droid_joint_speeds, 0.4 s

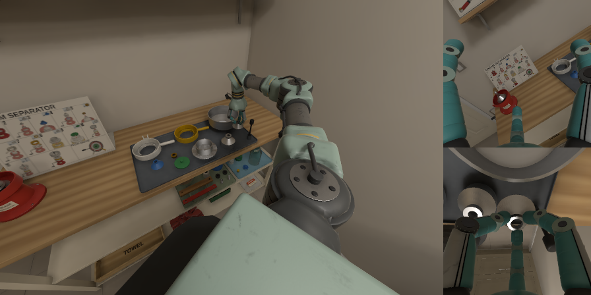R joints 88 74 -94 64 -126 104 -87, 426 -665 135, -5 -10 -99, -71 -70 10, 20, tips 0 -19 146, 16 8 146, -16 9 146. L joints 64 60 -14 144 -133 79 -68, 440 184 518, 80 -60 -9, -60 -80 3, 142, tips 0 82 147, 71 -41 147, -71 -41 147. Torso joints 382. Base. Head -52 45. Camera 75 -66 619, 43 -55 -71, -79 -62 0

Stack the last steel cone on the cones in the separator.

[0.15, 0.03, 0.13, 0.94, -0.37, -0.26, 1.57, 0.96, 0.000, 0.000, 0.000, 0.000, 0.000, 0.000, 0.000, 0.000, 0.000, 0.00, 0.00, 0.00, 0.00, 0.00, 0.00, 0.00, 0.00, 0.000, 0.000, 0.000, 0.000, 0.000, 0.000, 0.000, 0.000, 0.000, 0.001, 0.000, 0.000, 0.000, 0.00, 0.00]
